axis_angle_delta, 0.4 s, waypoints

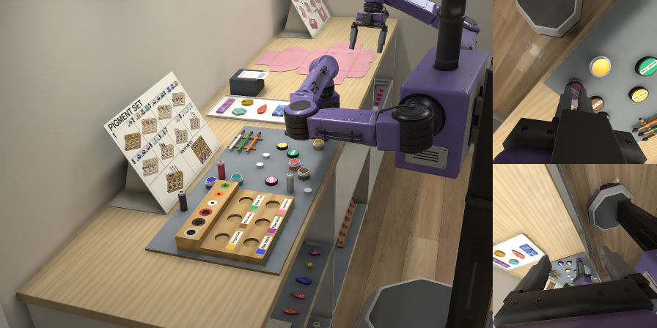R 401 -394 236, 2 39 -92, -100 6 0, 94. L 432 -76 54, 0 0 -100, 74 68 0, 16. Base. Camera -207 1497 885, 45 -75 -49, -87 -49 -6

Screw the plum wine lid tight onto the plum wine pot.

right position: -0.1 0.1 0.0
left position: 0.0 0.1 -1.2; rotation: 0.00 -0.01 1.00 8.7
